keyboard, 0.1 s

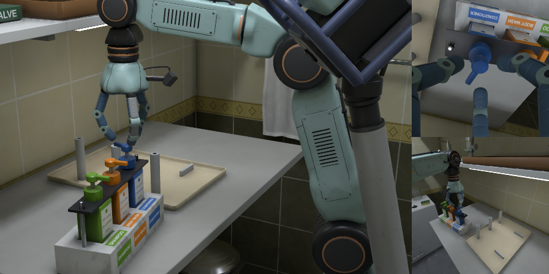R -157 370 1103, 0 100 0, -58 -1 -81, 41, tips 0 -28 146, 25 14 147, -25 14 146. Base. Camera 1428, 0 32 95, 100 0 0

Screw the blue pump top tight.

> f1 q11
